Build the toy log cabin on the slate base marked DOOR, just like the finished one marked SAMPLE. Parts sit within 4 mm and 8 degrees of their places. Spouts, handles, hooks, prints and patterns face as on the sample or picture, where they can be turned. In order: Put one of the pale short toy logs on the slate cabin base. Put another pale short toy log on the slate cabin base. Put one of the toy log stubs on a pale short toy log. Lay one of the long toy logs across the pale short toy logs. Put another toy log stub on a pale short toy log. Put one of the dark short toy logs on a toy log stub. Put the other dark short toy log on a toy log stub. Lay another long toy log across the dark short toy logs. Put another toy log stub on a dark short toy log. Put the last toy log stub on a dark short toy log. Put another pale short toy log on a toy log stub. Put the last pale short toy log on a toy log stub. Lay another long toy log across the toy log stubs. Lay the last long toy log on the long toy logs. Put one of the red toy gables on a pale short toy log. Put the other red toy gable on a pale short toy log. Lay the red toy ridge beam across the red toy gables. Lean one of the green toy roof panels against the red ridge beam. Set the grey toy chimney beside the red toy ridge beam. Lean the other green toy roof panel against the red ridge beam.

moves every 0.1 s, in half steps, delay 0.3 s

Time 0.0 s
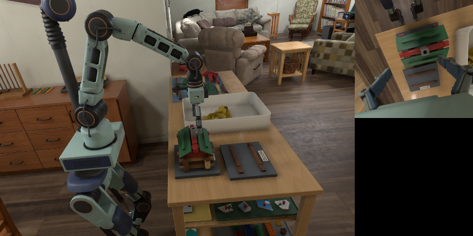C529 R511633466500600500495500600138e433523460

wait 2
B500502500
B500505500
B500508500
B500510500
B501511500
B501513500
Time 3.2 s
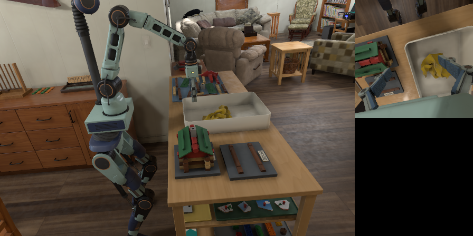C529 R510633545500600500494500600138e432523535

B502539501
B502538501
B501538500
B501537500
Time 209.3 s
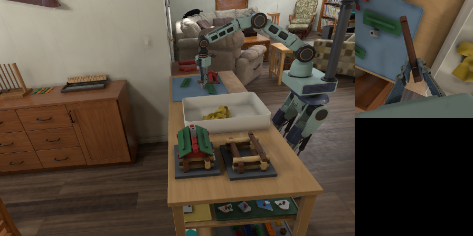C529 R533646638500599515557512419022e618554629

R515474380486550500500
R514488381486548500500
R515500377486550500500
R517506376487550498500
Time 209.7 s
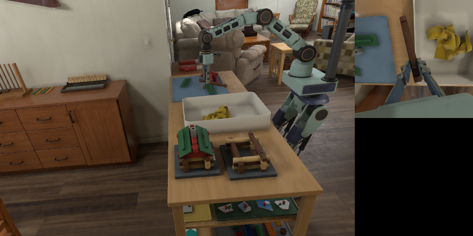C529 R537637613500600505522505403022e622549619

R515504377487548498500
R515506377487548495500
R517510379486550494500
R515514377486550494500
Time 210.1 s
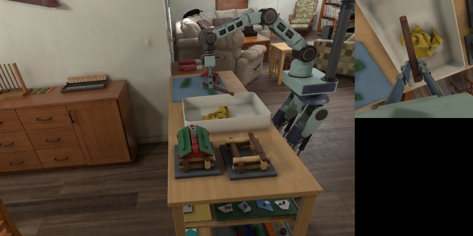C529 R541636586501600495485495401022e624548610

R515516377487550493500
R517520379487550490500
R517526382487548490500
R515528383487548490500
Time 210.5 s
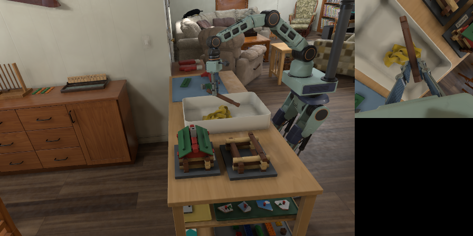C529 R545638560502599486449488414022e624550600

R515528380486548488500
R515528380486548488500
R517528382488548487500
R515526389489544486500
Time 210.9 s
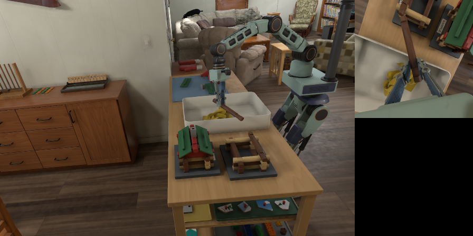C529 R549644533503597477421488440022e624556589

R513524396489540486500
R510520413489534488500
R508516434492526491500
R505510459494516494500
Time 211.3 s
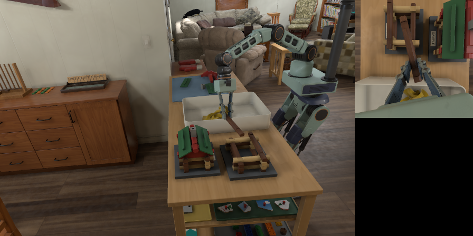C529 R553650507503595468404494472022e623566577

R502506479496510496500
R500500492
hold
hold
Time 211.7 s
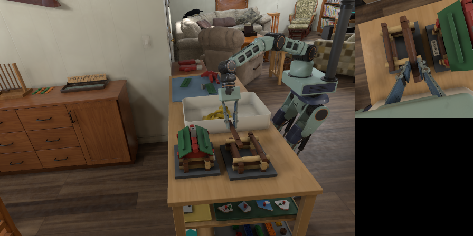C529 R555654492503593463400500492022e623575570

hold
B500502500
B500509500
B500516500
B500521500
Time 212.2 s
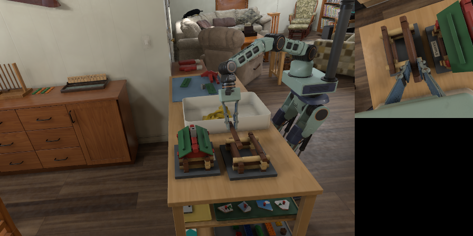C529 R555654491503592461400501494022e623576570

B499519500
B499512500
hold
hold
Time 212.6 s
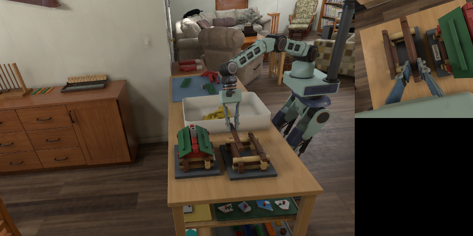C529 R556654485503592461400501494022e623576564

hold
hold
hold
R500516500
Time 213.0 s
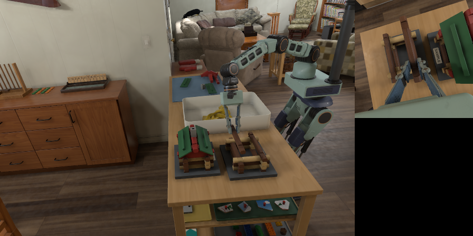C529 R556654482503592461400501494022e624576561

R499532501
R499542501497500500500
R499542501
R499536501
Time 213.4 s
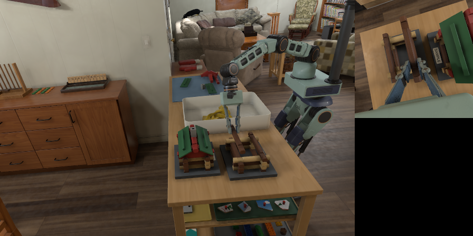C529 R556655483503592461400501494022e624576561

R500526500
R499520499
R500518500
R500514500
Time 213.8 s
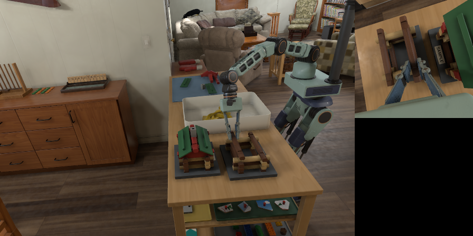C529 R556664483503592460400501494022e622579561

R500510500
hold
hold
R500502500500500500510
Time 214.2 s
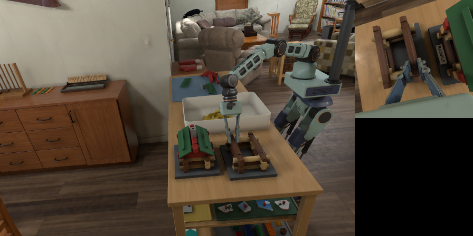C529 R556668483503592460400501494022e622581561

hold
hold
hold
R500496503
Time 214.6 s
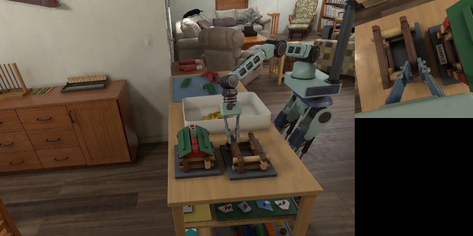C529 R556668483503592460400501494025e622581561

R498480510
R500460523
R499448548503500500500
R500448575506500500500
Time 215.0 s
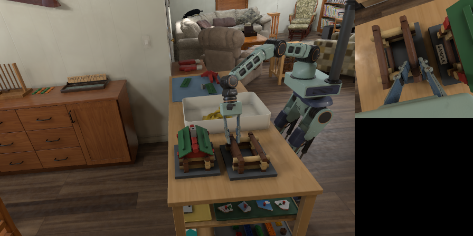C529 R556668483503592460400501494033e622581561

R502462600508500500500
R502476617511500500500
R502486623513500499500
R502490626513500499500
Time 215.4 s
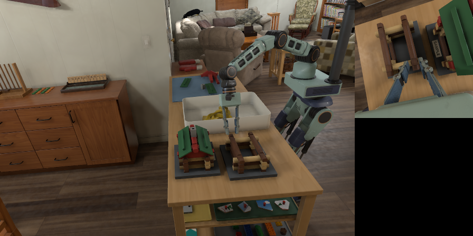C529 R556658493502592462400500494033e624568567

R502496626513500499500
R502500626513500499500
R503504627513500499500
R503506625513500499500
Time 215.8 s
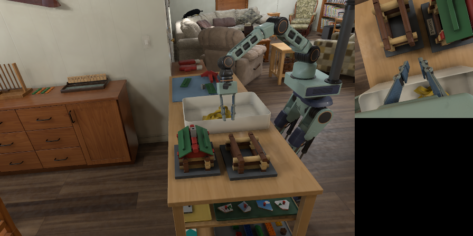C529 R556655519502595469400500495033e627554577

R503506625513500499500
R502506626513500499500
R502504626513500499500
R502504626513500499500
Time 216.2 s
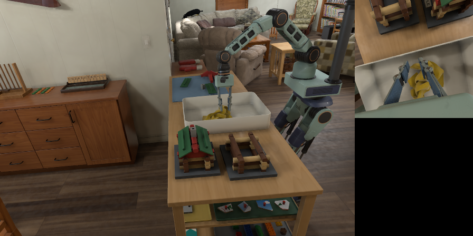C529 R556655547501597478400500495033e629547587

R503506625511502500500
R502506626511502500500
R503504627513500499500
R503504625513500499500
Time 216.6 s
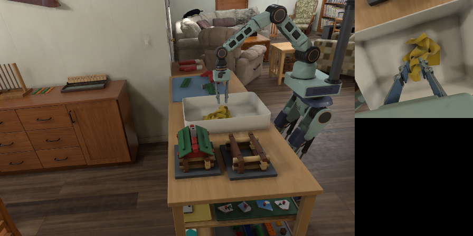C529 R556656575501599486400501495033e630543595

R503506625513500499500
R502504626511500500500
R503504627511500500500
R503504627513500502500
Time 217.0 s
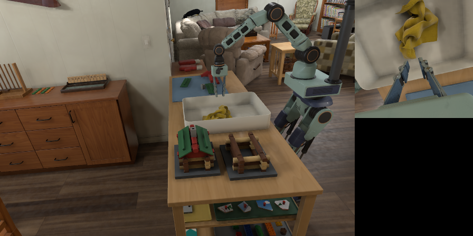C529 R556657602501600494400501496033e630542603

R503506625514500500500
R502506626513500499500
R502504626511500500500
R502504626513500502500
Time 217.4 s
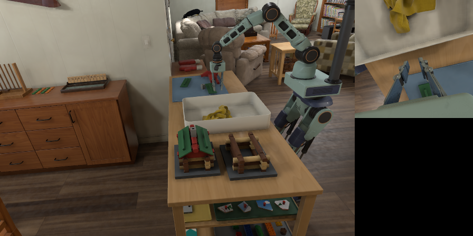C529 R556658630501600502400501496033e629542611

R503504625513502502500
R503506625511502500500
R503504627511500500500
R503504627513500502500
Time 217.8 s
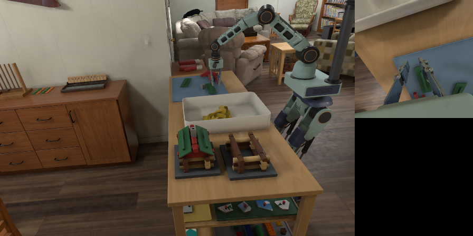C529 R556659657501599511400501496033e625546619

R502504623513500502500
R503504625513500502500
R503506625513500502500
R503508627513500502500
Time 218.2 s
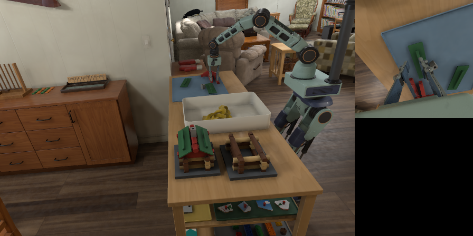C529 R556660685500598519400501497033e622552629

R502514623513500502500
R503518622513500502500
R502520615511500500500
R502522606511500500500
